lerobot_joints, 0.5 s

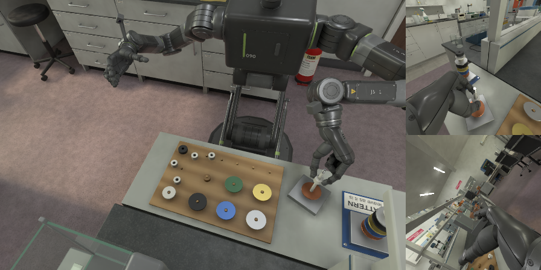R joints -25 40 61 133 111 -33 58, 377 -381 1044, 54 83 15, 83 -55 2, 96, tips 15 -12 123, 21 106 124, 4 106 125, -13 107 122, -28 104 102. L joints 100 51 -85 125 44 -101 140, 538 217 908, 47 -24 -85, -48 -88 -2, 8, tips 15 -30 124, 15 -61 125, 7 -45 63, -10 -43 56, -22 -42 51. Torso joints 171. Base. Camera 925 40 1513, -58 -21 -78, -28 96 -5
{"right_j1.pos": -25.2, "right_j2.pos": 40.0, "right_j3.pos": 60.6, "right_j4.pos": 132.9, "right_j5.pos": 110.6, "right_j6.pos": -33.1, "right_j7.pos": 57.6, "right_grip.pos": 100, "right_thumb_x.pos": 14.9, "right_thumb_y.pos": -12.0, "right_thumb_z.pos": 123.1, "right_index_x.pos": 21.1, "right_index_y.pos": 105.6, "right_index_z.pos": 124.2, "right_middle_x.pos": 3.9, "right_middle_y.pos": 106.3, "right_middle_z.pos": 125.3, "right_ring_x.pos": -12.6, "right_ring_y.pos": 106.7, "right_ring_z.pos": 121.6, "right_little_x.pos": -28.2, "right_little_y.pos": 104.4, "right_little_z.pos": 102.2, "left_j1.pos": 99.8, "left_j2.pos": 51.1, "left_j3.pos": -84.8, "left_j4.pos": 125.2, "left_j5.pos": 44.1, "left_j6.pos": -100.6, "left_j7.pos": 139.5, "left_grip.pos": 8, "left_thumb_x.pos": 15.2, "left_thumb_y.pos": -30.3, "left_thumb_z.pos": 123.9, "left_index_x.pos": 15.5, "left_index_y.pos": -60.9, "left_index_z.pos": 125.1, "left_middle_x.pos": 6.7, "left_middle_y.pos": -44.9, "left_middle_z.pos": 62.5, "left_ring_x.pos": -10.5, "left_ring_y.pos": -43.3, "left_ring_z.pos": 55.7, "left_little_x.pos": -22.0, "left_little_y.pos": -42.0, "left_little_z.pos": 50.7, "t1.pos": 171.3, "forward.pos": 0.0, "left.pos": 0.0, "turn_left.pos": 0.0}

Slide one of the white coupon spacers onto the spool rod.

{"right_j1.pos": -25.2, "right_j2.pos": 40.0, "right_j3.pos": 60.4, "right_j4.pos": 132.8, "right_j5.pos": 110.6, "right_j6.pos": -33.1, "right_j7.pos": 57.4, "right_grip.pos": 100, "right_thumb_x.pos": 14.9, "right_thumb_y.pos": -12.0, "right_thumb_z.pos": 123.1, "right_index_x.pos": 21.1, "right_index_y.pos": 105.6, "right_index_z.pos": 124.3, "right_middle_x.pos": 3.9, "right_middle_y.pos": 106.3, "right_middle_z.pos": 125.3, "right_ring_x.pos": -12.6, "right_ring_y.pos": 106.7, "right_ring_z.pos": 121.6, "right_little_x.pos": -28.2, "right_little_y.pos": 104.3, "right_little_z.pos": 102.2, "left_j1.pos": 93.3, "left_j2.pos": 51.2, "left_j3.pos": -88.6, "left_j4.pos": 124.9, "left_j5.pos": 36.2, "left_j6.pos": -96.9, "left_j7.pos": 143.0, "left_grip.pos": 0, "left_thumb_x.pos": 15.3, "left_thumb_y.pos": -31.2, "left_thumb_z.pos": 123.5, "left_index_x.pos": 15.5, "left_index_y.pos": -59.9, "left_index_z.pos": 124.6, "left_middle_x.pos": 6.7, "left_middle_y.pos": -44.9, "left_middle_z.pos": 62.5, "left_ring_x.pos": -10.7, "left_ring_y.pos": -43.6, "left_ring_z.pos": 55.4, "left_little_x.pos": -21.4, "left_little_y.pos": -41.3, "left_little_z.pos": 50.8, "t1.pos": 172.0, "forward.pos": 0.0, "left.pos": 0.1, "turn_left.pos": 0.0}
